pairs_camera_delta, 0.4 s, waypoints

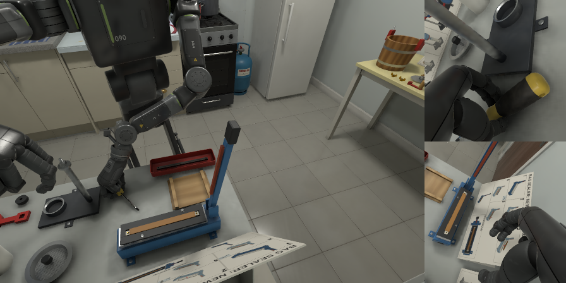R -293 61 320, -16 74 65, 98 4 20, 52, tips 15 13 124, 24 80 125, 6 81 125, -10 40 66, -22 39 60. L -342 175 766, 10 78 62, 60 -54 59, 18, tips 15 -30 124, 24 -62 125, 7 -63 125, -10 -43 56, -22 -42 51. Base. Camera 659, -1 -74 -68

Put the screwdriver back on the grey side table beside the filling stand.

R: position x=+0 y=+0 z=+0 grip=-1 thumb thumb_x=+0 thumb_y=+0 thumb_z=+0 index index_x=+0 index_y=+0 index_z=+0 middle middle_x=+0 middle_y=+1 middle_z=+0 ring ring_x=+0 ring_y=+0 ring_z=+0 little little_x=+0 little_y=+0 little_z=+0 | L: position x=+0 y=+1 z=+2 rotation rx=-0.1 ry=+0.3 rz=-0.4 grip=+2 thumb thumb_x=+0 thumb_y=+1 thumb_z=+0 index index_x=+0 index_y=-1 index_z=+0 middle middle_x=+0 middle_y=-1 middle_z=+0 ring ring_x=+0 ring_y=+1 ring_z=+0 little little_x=+1 little_y=+0 little_z=+0 | base forward=+0 left=+0 turn_left=+0.0
